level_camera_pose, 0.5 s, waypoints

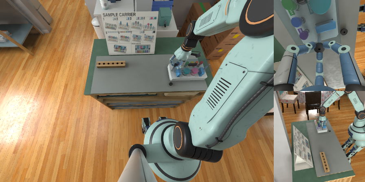R 283 546 418, 1 100 0, -70 0 -72, 21, tips 0 -18 146, 16 9 147, -15 10 146. Base. Camera 1493, 0 93 36, 100 0 0
R571637355501600500430500428021t500500500i500500500m500500500 B500500500

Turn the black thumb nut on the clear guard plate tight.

R571636355501600500403501524020t500530481i465479470m533480472
